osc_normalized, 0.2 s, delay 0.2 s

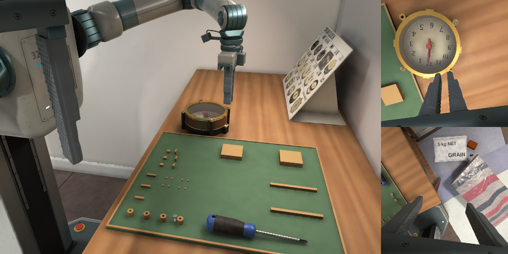R 428 -486 348, 0 0 -100, -58 -81 0, 92. L 551 272 104, 1 0 -100, 14 99 0, 13. Base. Camera 626 -665 508, -19 86 -48, 98 21 0

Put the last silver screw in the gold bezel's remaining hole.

[0.001, -0.003, -0.002, 0.000, 0.000, 0.000, -0.43, -0.035, -0.290, -0.001, 0.005, -0.031, 0.440, 0.80, 0.000, 0.000, 0.000]
